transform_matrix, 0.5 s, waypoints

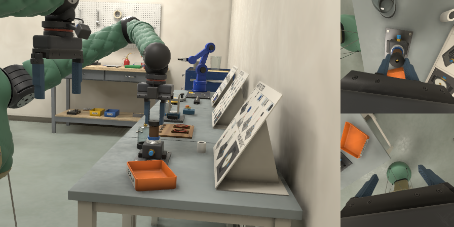R 541 -145 1060, 0 0 -100, -10 -100 0, 110. L 623 252 932, 0 0 -100, 99 12 0, 36. Camera 1039 -846 1166, -31 93 -17, 95 32 5
right matrix: 0.995 -0.100 0.002 0.541 -0.100 -0.995 0.000 -0.145 0.002 0.000 -1.000 1.060; gripper: 0.110
left matrix: -0.117 0.993 -0.001 0.623 0.993 0.117 -0.003 0.252 -0.003 -0.002 -1.000 0.932; gripper: 0.036

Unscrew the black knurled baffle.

right matrix: 0.995 -0.099 0.002 0.541 -0.099 -0.995 0.000 -0.144 0.002 0.000 -1.000 1.060
left matrix: -0.047 0.999 0.002 0.623 0.999 0.047 0.004 0.252 0.003 0.002 -1.000 0.932; gripper: 0.046
